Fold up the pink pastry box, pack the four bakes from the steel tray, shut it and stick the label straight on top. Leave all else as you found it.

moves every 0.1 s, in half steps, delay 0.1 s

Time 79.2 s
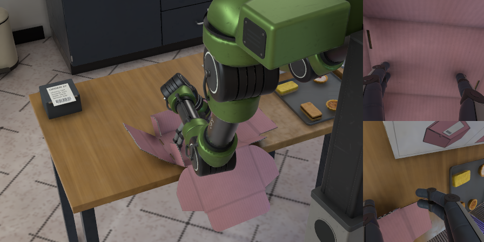C539 R555791661538591513586459530077t500400630i512494637m488494636e591718587 L511801603499600500590500544126t500576645i512426646m488425646e518737513

R535482440
R522472431 Lt500495502m500510504
R498470428
R474474428 Li500509504
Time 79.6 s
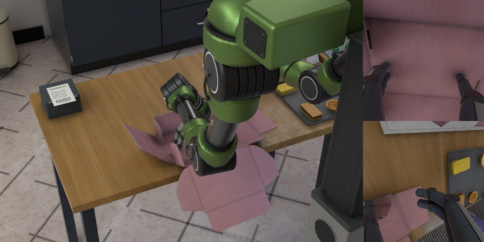C539 R560788650538592514587460530077t500400630i512494637m488494636e597729575 L511801603499600500590500543126t500576645i512425646m488425646e518737513

R449486435 Lm500511504
R430500451
R418514475t500498498
R418524496t500497497
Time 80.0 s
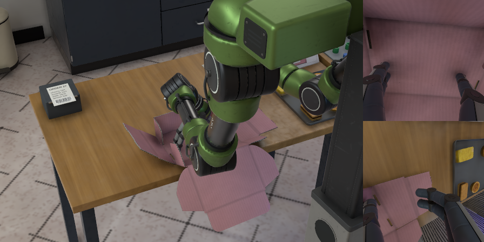C539 R552786640539591514586459529075t500403632i512494637m488494636e597732568 L511801603499600500590500543126t500575645i512425647m488425647e518737513

R434524510t500496496 Li500509503
R456520512t500497498 Lm500511504
R480512510t500501502
R490498509t500507506 Li500509503
